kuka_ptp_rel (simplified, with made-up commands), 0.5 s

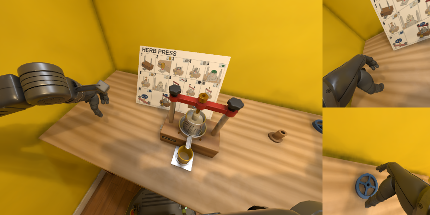R joints 126 94 -123 53 79 -52 16, 320 -839 60, 0 0 -100, 60 -80 0, 96, tips 15 -12 123, 24 105 125, 7 106 126, -10 40 66, -21 39 60. L joints 103 60 -87 133 65 -84 73, 418 200 144, 0 1 -100, -100 0 0, 52, tips 15 -13 125, 24 -80 126, 7 -80 125, -10 -40 66, -22 -40 60. Torso joints 262. Base. Head -5 45. Camera 103 -9 488, 65 -6 -76, -8 -100 0

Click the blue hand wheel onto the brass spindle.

R: PTP_REL {A1 -0.32, A2 -0.05, A3 -0.27, A4 -0.01, A5 0.53, A6 0.30, A7 -0.01}
L: PTP_REL {A1 0.02, A2 -0.05, A3 0.00, A4 0.01, A5 0.00, A6 -0.04, A7 0.04}
